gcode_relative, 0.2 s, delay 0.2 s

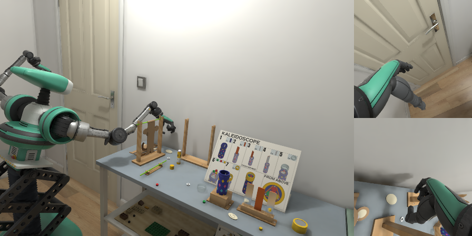R 697 -468 127, -20 -32 -93, 84 -55 0, 24, tips 16 20 108, 16 75 108, 7 44 74, -10 40 66, -22 39 59. L 380 461 380, 0 0 -100, -100 0 0, 96, tips 15 12 123, 21 -106 124, 4 -106 125, -13 -107 122, -28 -104 102. Base. Camera -549 -1336 677, 81 52 -27, 56 -82 8

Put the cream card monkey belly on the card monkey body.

T1 G91 G1 X2.0 Y-7.5 Z-39.0 A0.0 B0.2 C-0.5 S29.5
